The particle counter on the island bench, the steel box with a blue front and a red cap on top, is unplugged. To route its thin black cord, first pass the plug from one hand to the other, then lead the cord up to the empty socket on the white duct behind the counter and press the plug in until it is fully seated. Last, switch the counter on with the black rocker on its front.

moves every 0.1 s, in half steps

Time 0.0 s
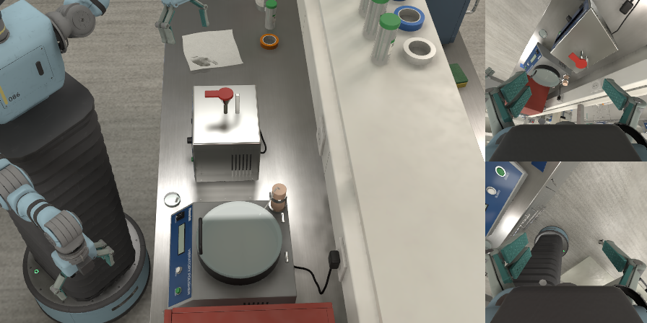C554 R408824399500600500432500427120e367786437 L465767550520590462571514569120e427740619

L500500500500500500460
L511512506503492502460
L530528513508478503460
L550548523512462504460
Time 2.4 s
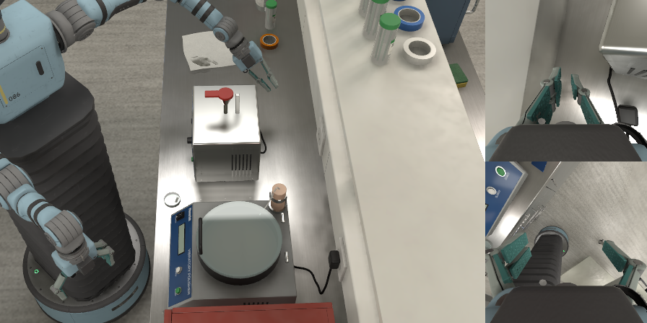C554 R408824399500600500432500427120e366786437 L526843579565569468424556468017e440772614

L496518509445470476500e498502503
L487508510446468479500e478532519
L480502510443466482500e460554530
L475502514439462484500e451562531
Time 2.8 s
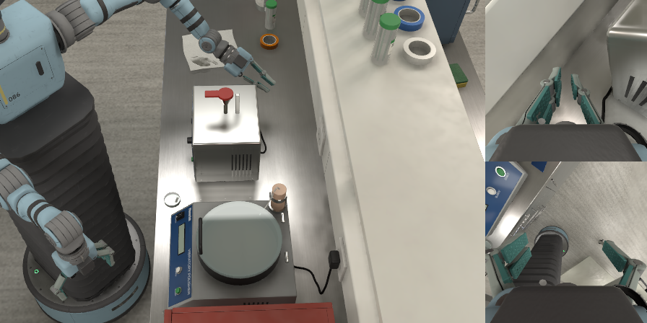C554 R408825398500600500432500427120e367786437 L523845581582544463445544429017e436777617

L470502517438460486500
L466502519440456490500
L462506524439454494500
L457512530441452498500
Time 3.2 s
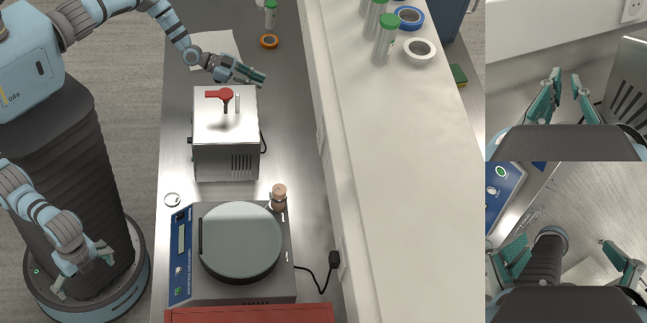C554 R408824399500600500432500427120e367786437 L516846586594524478476508403017e426789622

L453520532443452502500
L447530533444448505500
L439540531446448509500
L432546527449448511500
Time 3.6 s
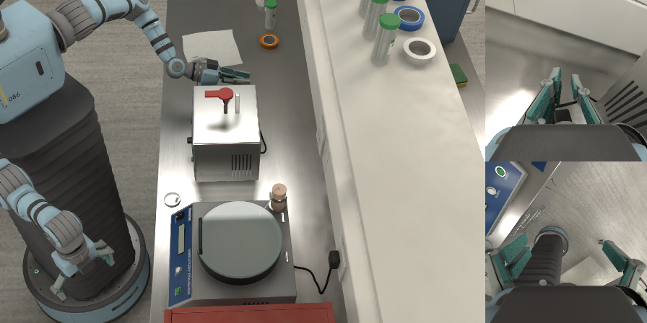C554 R408824399500600500432500427120e367786437 L503853593596526506514469406017e417799623

L425552523451448515500
L424554515456452519500
L427550507463458519500
L443540502474468515500
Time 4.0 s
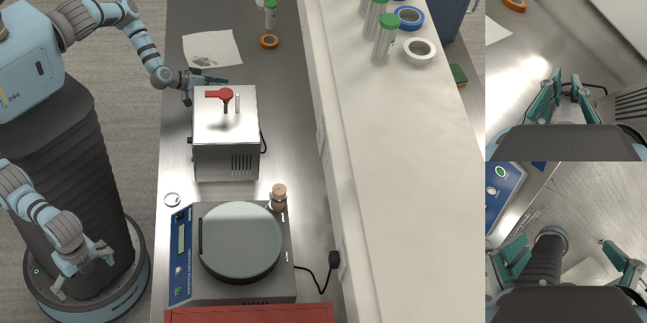C554 R408824398500600500432500427120e367786437 L487864597587542527548447430017e407807622

L471522498486484509500
hold
hold
hold
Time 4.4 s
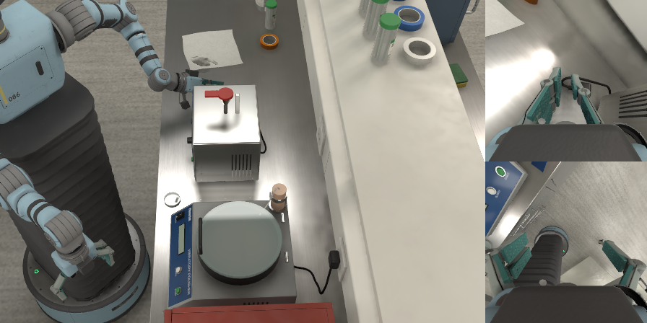C554 R408824399500600500432500427120e367786437 L485866596584546529552446434017e406809621

hold
L501498498510506503500
L501498498522512507500
L501500498533516513500
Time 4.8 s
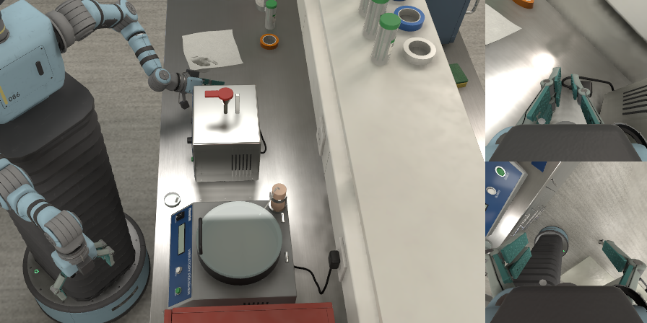C554 R408824399500600500432500427120e367786437 L486866596584545529550456425017e406809621

L501500496541522516500
L502500494551528519500
L505500494562532521500
L505502494565534524500
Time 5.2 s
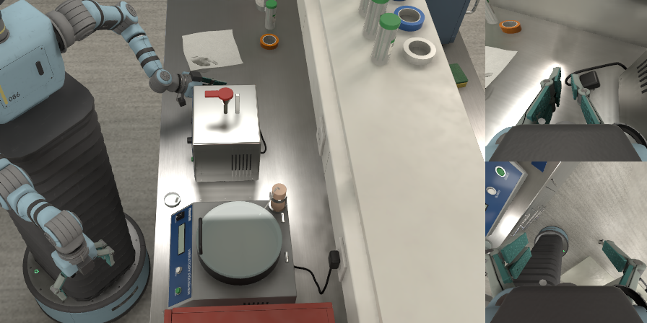C554 R408824399500600500432500427120e367786437 L486866595584546530535497406017e406810620

L505504494569536525500
L508508493568534523500
L506510495565534524500
L506508495554530521500
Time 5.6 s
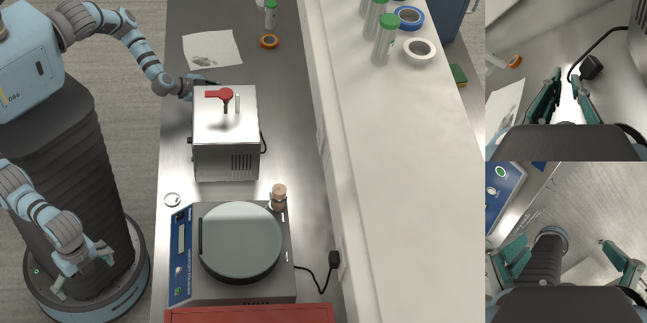C554 R408824399500600500432500427120e367786437 L488868594583546531507547412017e405814617

L505508496545524517500
L504506498536518512500
L501502498524512508500
L500502497514508505500
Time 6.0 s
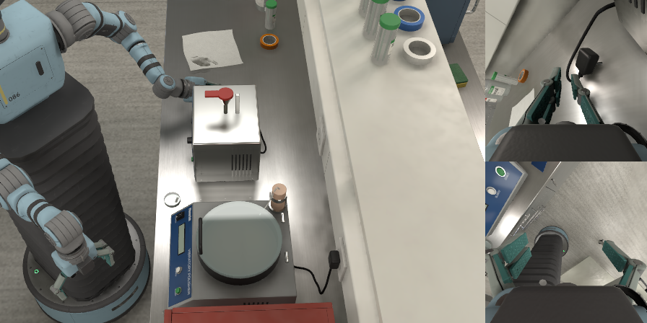C554 R408824399500600500432500427120e367786437 L489869593583545532493566425017e405816615

hold
L500500500500500500500
hold
L502500501
L508502503
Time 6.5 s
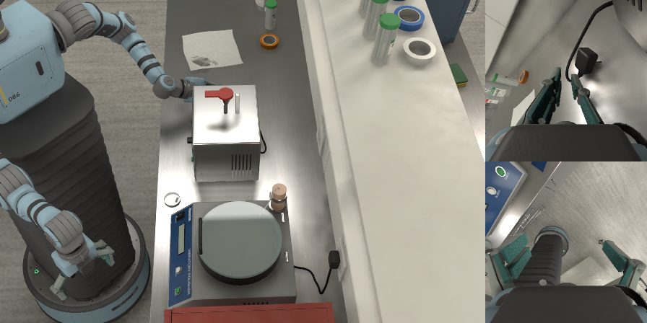C554 R408824399500600500432500427120e367786437 L489869593583545532492567426017e405816615

L515506506
L518510509
L520512510
L520512510497498500500
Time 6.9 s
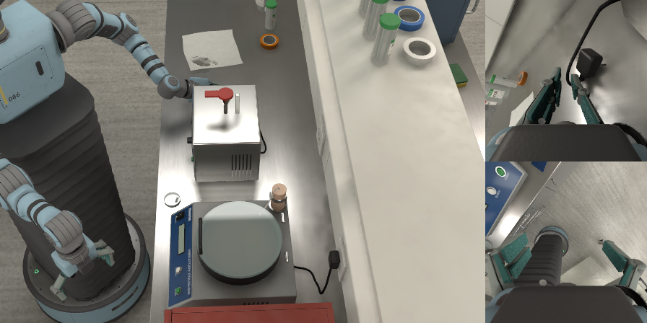C554 R408824399500600500432500427120e367786437 L493871595583545532492567426017e407817614

L520510507
L514508505
L508504503
L503494502
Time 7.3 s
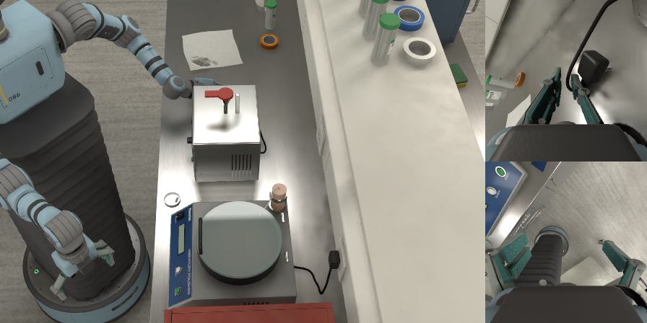C554 R408824399500600500432500427120e367786437 L496873596583546532493566425017e408818612

L502484501
L500484503496498499500
L499486504491494496500
L501488506482490494500
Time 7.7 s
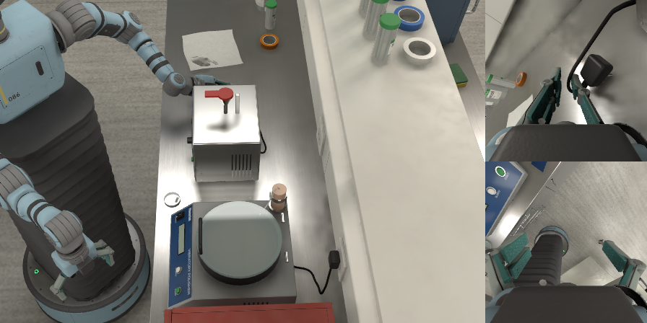C554 R408824399500600500432500427120e367786437 L496870597583546532495563423017e410815614

L500490507473486492500
L498492509472484491500
L500492507470482490500
L500494507469482491500
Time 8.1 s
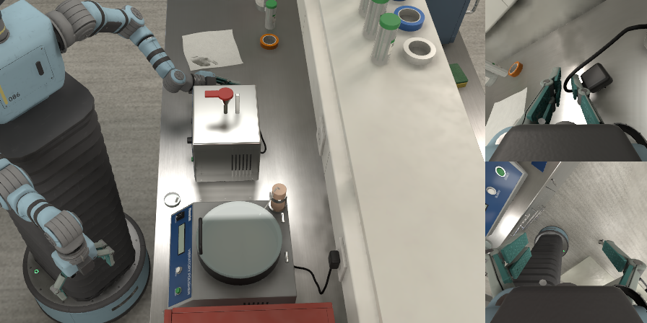C554 R408824399500600500432500427120e367786437 L496868598582547532508545411017e411811617

L498494509469482491500
L497496508472484491500
L498498506472484491500
L498500506469482491500
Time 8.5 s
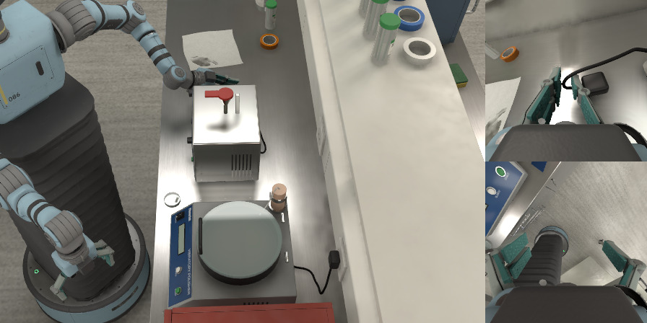C554 R408824399500600500432500427120e367786437 L496868600581549531522523405017e413808619

L498500506470482493500
L499502504470482493500
L499504504472482491500
L498504503472482491500
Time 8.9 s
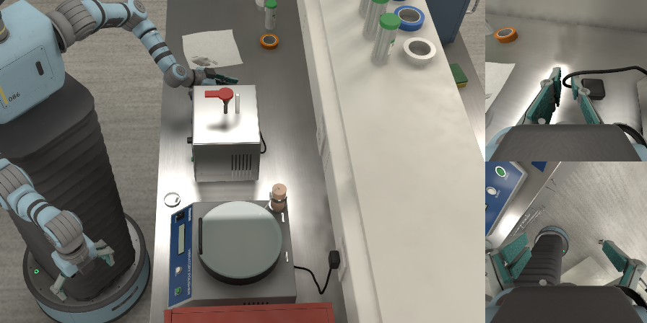C554 R408824399500600500432500427120e367786437 L496868601580551531536500407018e414807619

L496502502472482491500
L496502502470482493500
L497504500470480493500
L498504499470480493500
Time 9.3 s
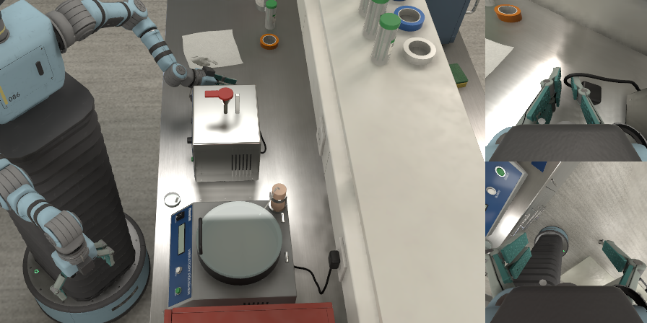C554 R408824399500600500432500427120e367786437 L495869601579553531548478415017e414806620

L498502499472482491500
L498502499473484492500
L500502497478486493500
L500502497488492496500
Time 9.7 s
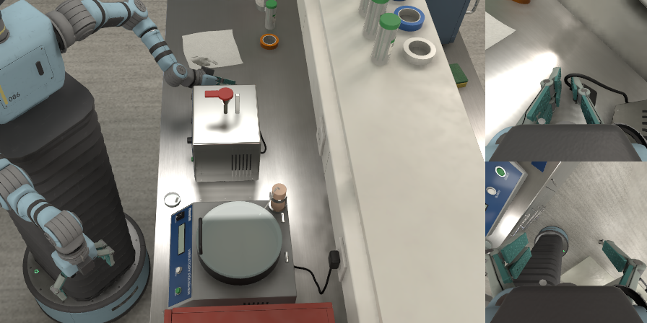C554 R408824399500600500432500427120e367786437 L495870601578554530556459428017e414806620

hold
hold
L500502500499498502500
L502504501495496504500
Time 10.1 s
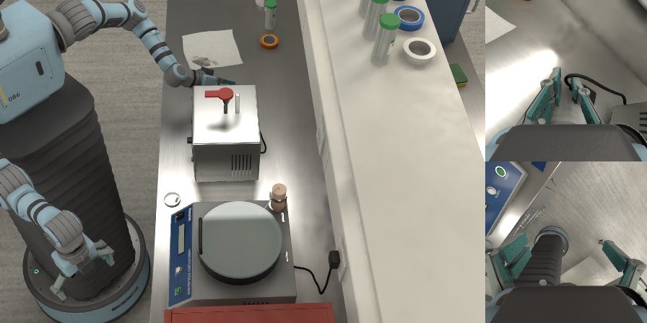C554 R408824399500600500432500427120e367786437 L495870600578555530557457430017e414806619

L502504501490494503500
L502504501486492502500
L502502501484490501500
L500500500484490501500
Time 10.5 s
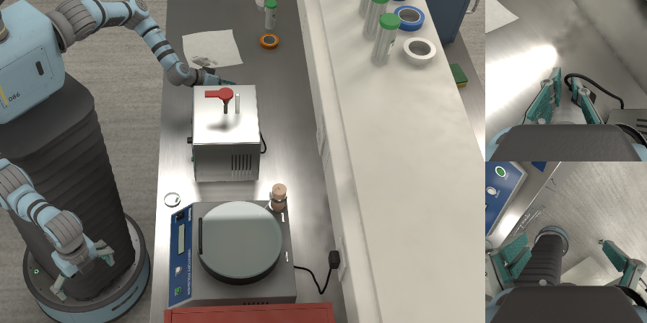C554 R408824399500600500432500427120e367786437 L496871601576559529562452437017e416805619

L498498499492494501500
hold
hold
L500500500500500500482
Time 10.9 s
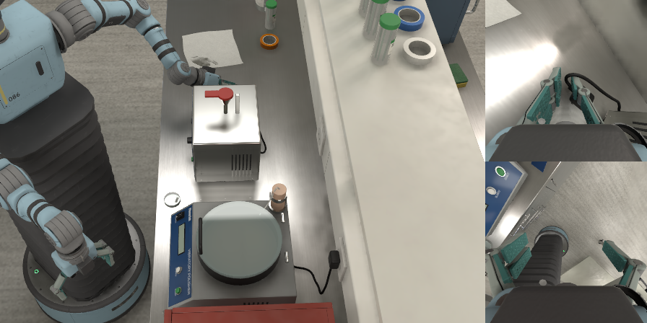C554 R408824399500600500432500427120e367786437 L496871600574560529563450441017e417803620

hold
hold
hold
hold
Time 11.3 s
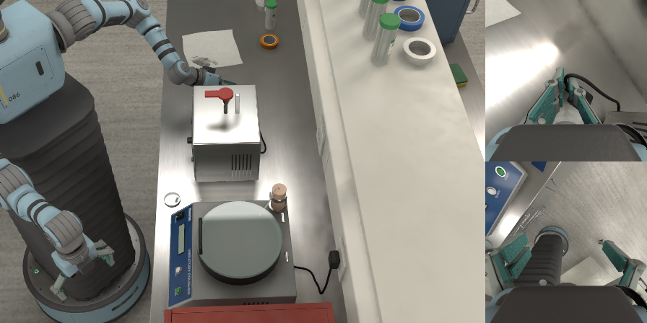C554 R408824399500600500432500427120e367786437 L496871600574560529563450441006e417804620

hold
L499496502
L504482501
L512468501
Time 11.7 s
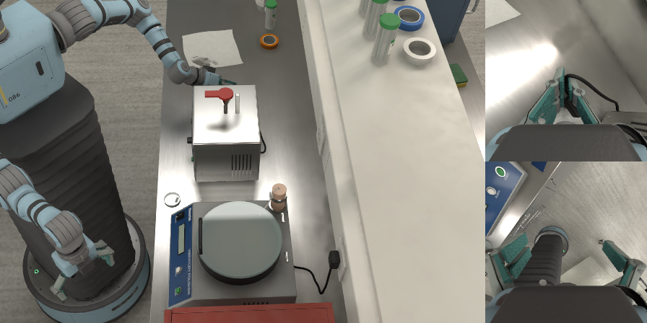C554 R408824398500600500432500427120e367786437 L496869600574560529563450441005e418802620

L520460500
L526460499
L528460499
L526464499
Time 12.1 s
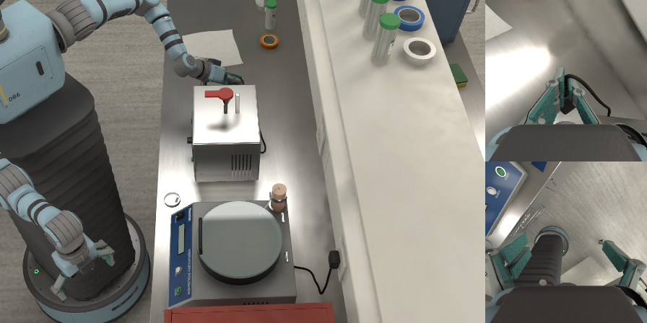C554 R408824399500600500432500427120e367786437 L501861600574560529563450441005e427791621

L514478501
L504492501
hold
hold
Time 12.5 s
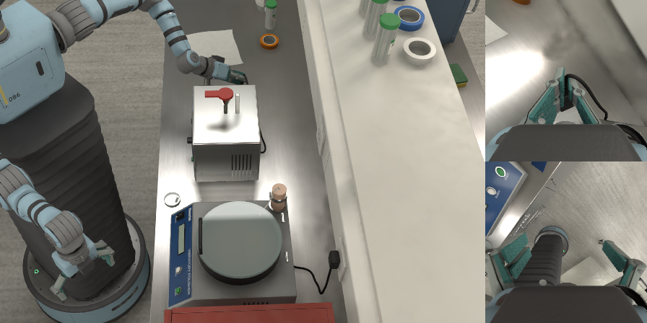C554 R408825398500600500432500427120e367786437 L503858600574560529563450441005e429787620

hold
hold
hold
hold
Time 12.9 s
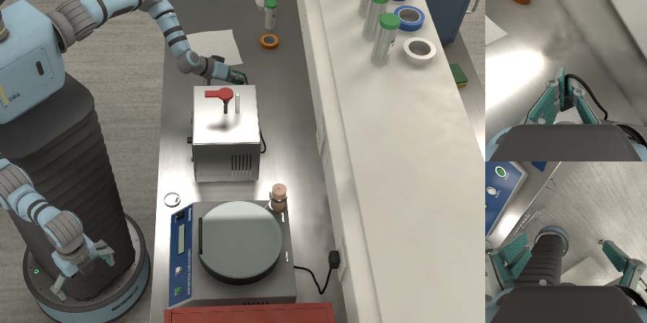C554 R408824398500600500432500427120e367786437 L503858600574560529563450441005e429787620

hold
hold
hold
hold
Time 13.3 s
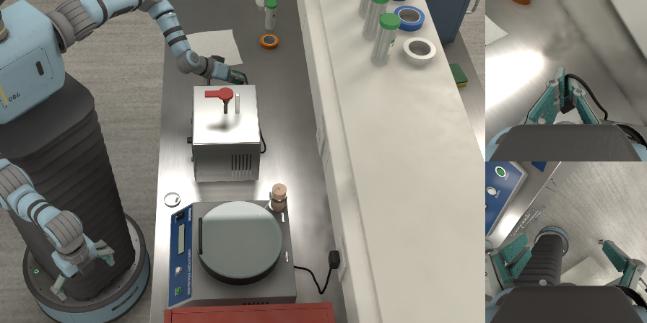C554 R408824398500600500432500427120e367786437 L503858600574560529563450441005e429787620

hold
hold
hold
hold
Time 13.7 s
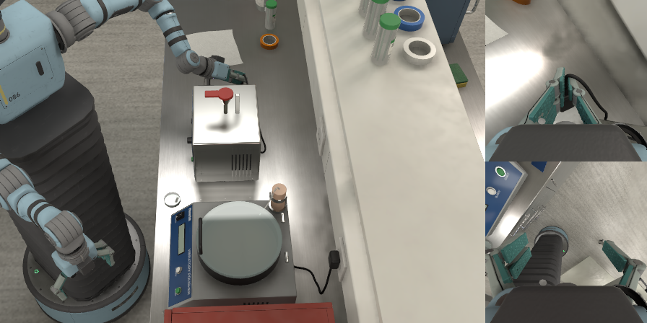C554 R408824398500600500432500427120e367786437 L503858600574560529563450441005e429787620

hold
hold
hold
hold
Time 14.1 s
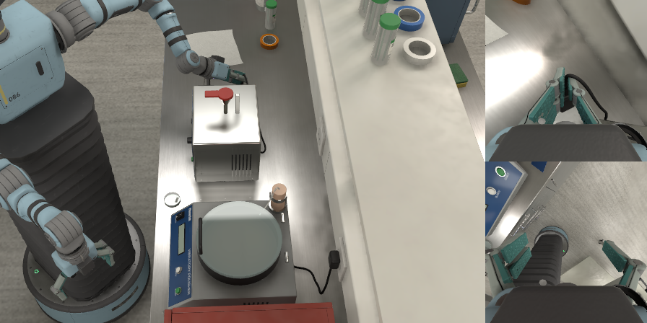C554 R408824398500600500432500427120e367786437 L503858600574560529563450441005e429787620

hold
hold
hold
hold
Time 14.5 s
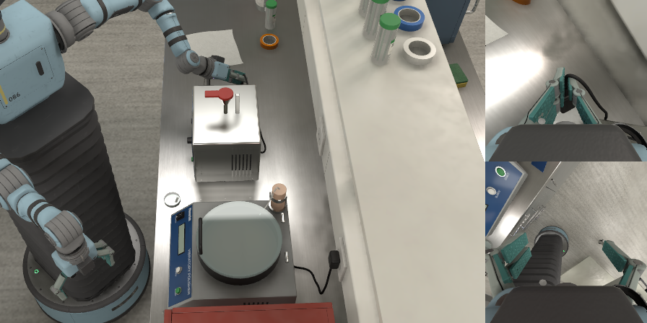C554 R408824398500600500432500427120e367786437 L503858600574560529563450441005e429787620

hold
hold
hold
hold
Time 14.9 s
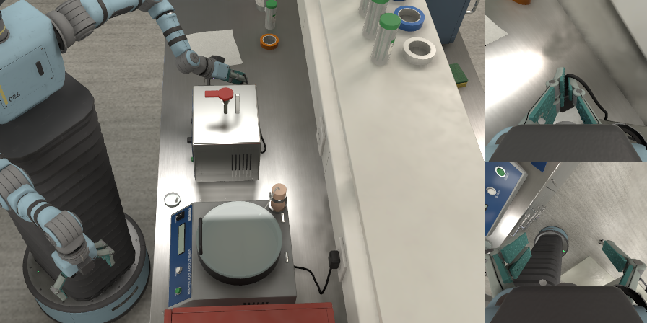C554 R408824398500600500432500427120e367786437 L503858600574560529563450441005e429787620

hold
hold
hold
hold
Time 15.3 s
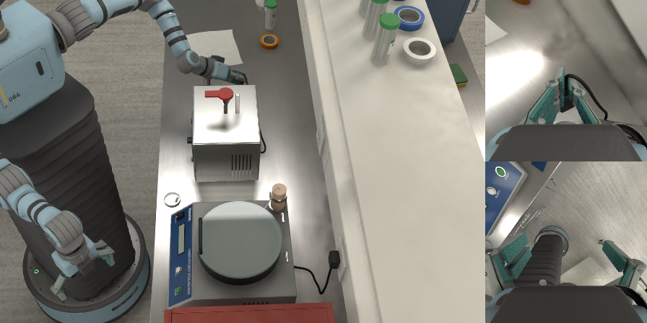C554 R408824398500600500432500427120e367786437 L503858600574560529563450441005e429787620

hold
hold
hold
hold
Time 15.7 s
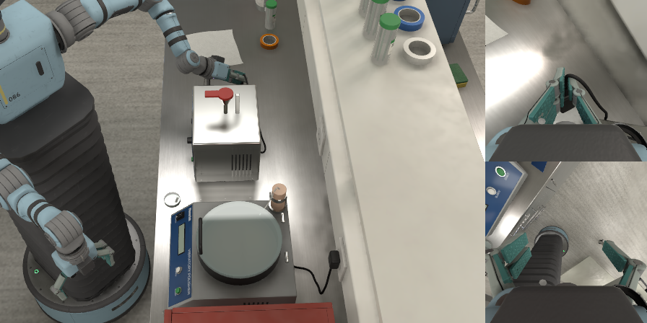C554 R408824398500600500432500427120e367786437 L503858600574560529563450441005e429787620

hold
hold
hold
hold
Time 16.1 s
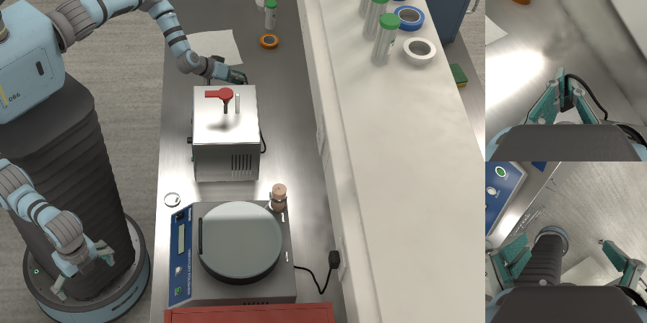C554 R408824398500600500432500427120e367786437 L503858600574560529563450441005e429787620

hold
hold
hold
hold
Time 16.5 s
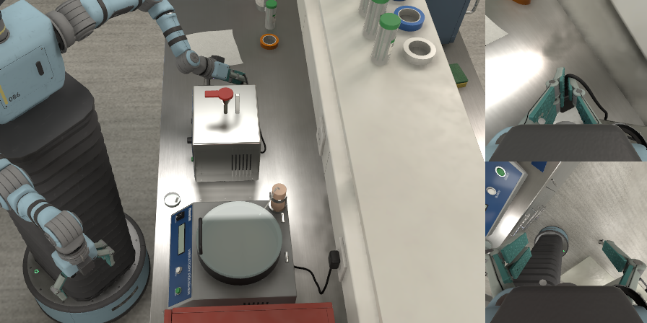C554 R408824398500600500432500427120e367786437 L503858600574560529563450441005e429787620

hold
hold
hold
hold
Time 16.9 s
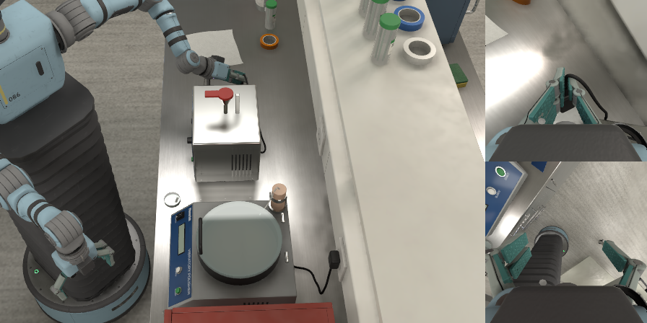C554 R408824398500600500432500427120e367786437 L503858600574560529563450441005e429787620

hold
L520490493502510507500
L543480483506522515500
L556474475507530520500
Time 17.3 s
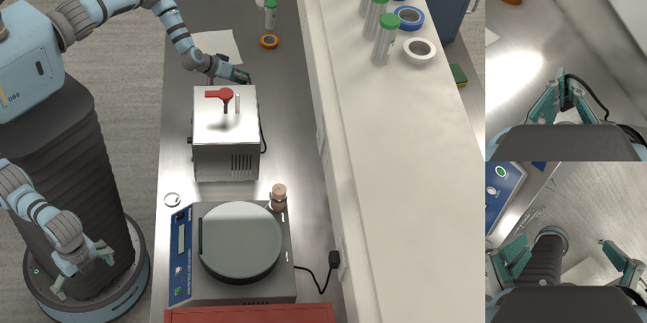C554 R408824399500600500432500427120e367786437 L508856599573563525561455435005e433783619

R502500501500498500460 L560472473507532520500
R510502510505492496460 L555472474507530518500
R519502522508484493460 L544476475505526514500
R527502533511474488460 L538478479504524511500
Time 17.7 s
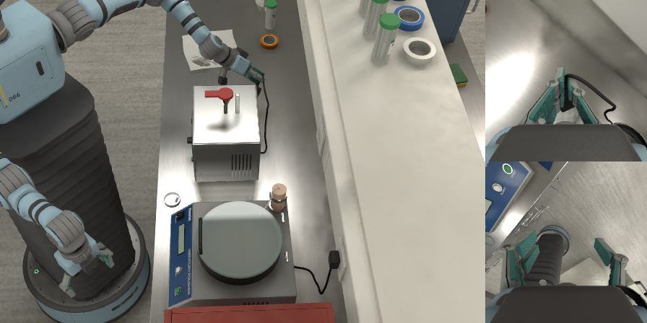C554 R411825401502600503436504423087e367786438 L519851594567573513551467421005e437780616

R535504544514468485468 L536478479503522510500
R543504553517464480500 L535480477503522510500
R550504560520460477500 L535478474503522512500
R555504567523460472500 L534474471503524512500
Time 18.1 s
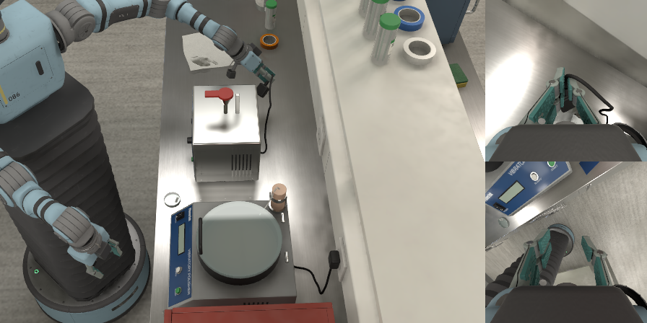C554 R420826412513598516460520410056e369786440 L527846589562578504541473413005e438789612

R555504569523462470500 L534472468503526512500
R555504569521464466500 L535468464502528514500
R555504569521468463500 L536462459504528515500
R555504569520470460500 L532456451502526517500
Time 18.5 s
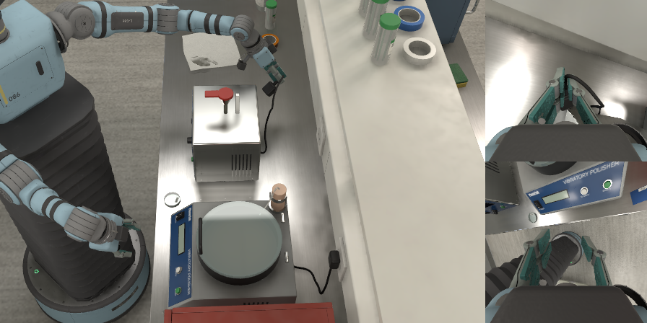C554 R432826427528589536493540409056e370789443 L535839582552585493524478406005e446795597

R552504567519470459500 L525454446502520517500
R554504568517472455500 L519446439500516520500
R552504564515474454500 L509440432498508519500
R551504566515476451500 L496436422496500519500
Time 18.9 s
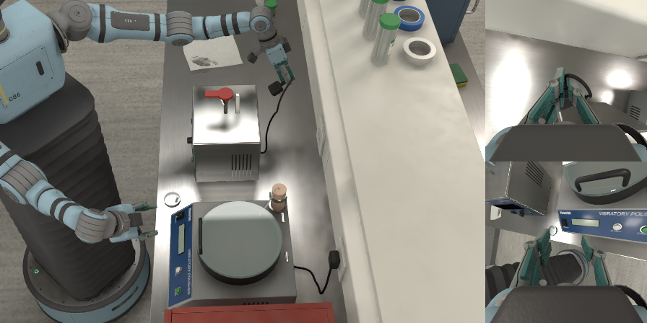C554 R444827442543572554526547416056e371794447 L539828569539591486515479403005e457784576

R549504565512480451500 L487442418494490518500
R552502564510484450500 L481450413488480516500
R556502565509488449500 L478462410484472515500
R560504563506494449500 L476476406478466516500
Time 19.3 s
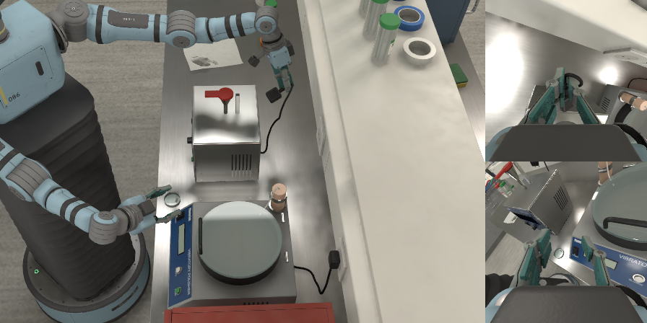C554 R455828456557549565553539424056e372798452 L536817550530594483531474408005e460775563

R563504560503500450500 L476488402475464516500
R559504555498506456500 L478498403474464515500
R554506548495510461500 L478502403471462515500
R543506540493510470500 L479504414474466515500
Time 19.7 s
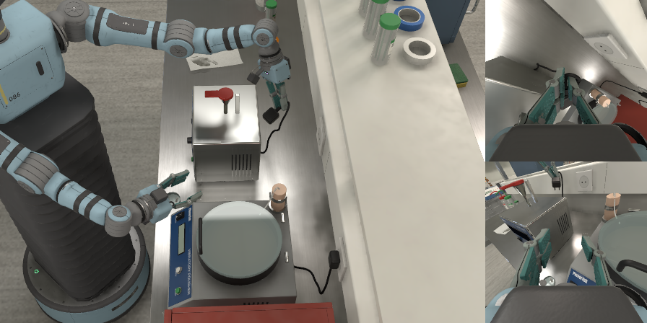C554 R468829469571529564561520423056e374800459 L532816530525593474557464426005e459776555

R531506529493508480500 L485504434479474514500
R516504515496506489500 L492502464487486508500
R506502505
hold
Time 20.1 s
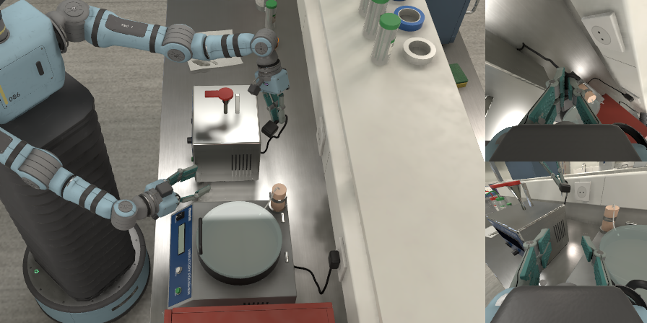C554 R472830473576523561560511421056e375801462 L530817521523592468568461438005e459776552

hold
hold
hold
hold
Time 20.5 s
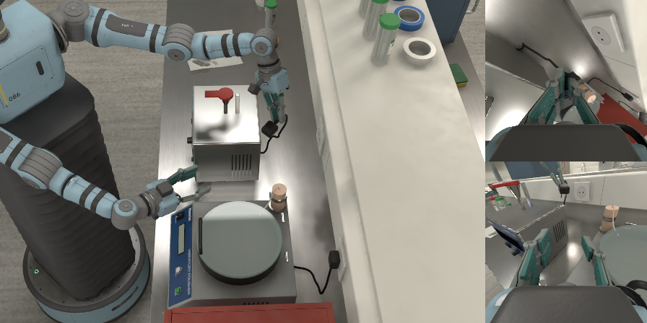C554 R472830473576523560560511420056e375801462 L530817521523592467568461438005e459776552

hold
hold
hold
hold
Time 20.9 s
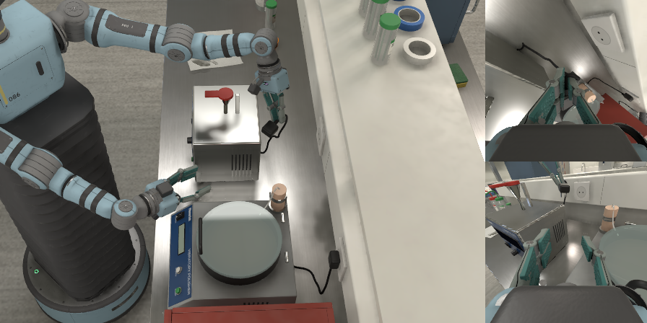C554 R472830473576523560560511420056e375801462 L530817521523592468568461438005e459776552

hold
L498498499
hold
hold
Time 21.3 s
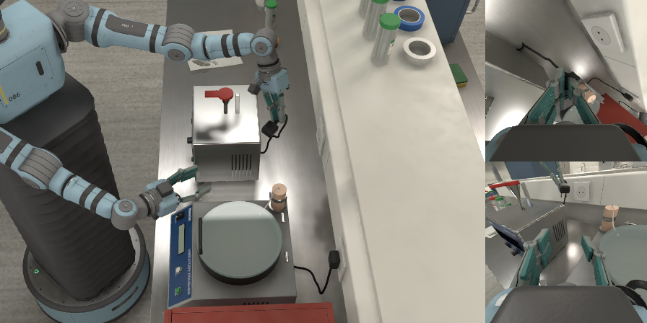C554 R472830473576523560560511420056e375801462 L530817521523592467568461438005e459776552

hold
hold
hold
hold
